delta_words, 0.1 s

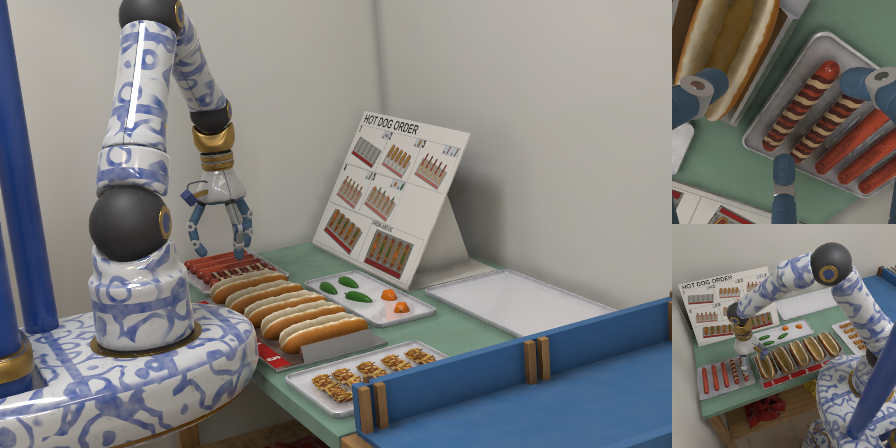R -245 519 1953, 1 100 -1, -45 1 89, 81, tips 0 -48 146, 42 24 147, -42 24 147. Base. Camera 609, -2 24 97, 100 9 0

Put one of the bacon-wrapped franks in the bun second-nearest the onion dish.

R away 1 tipaway 0t500500500i500500500m500500500 B495530502
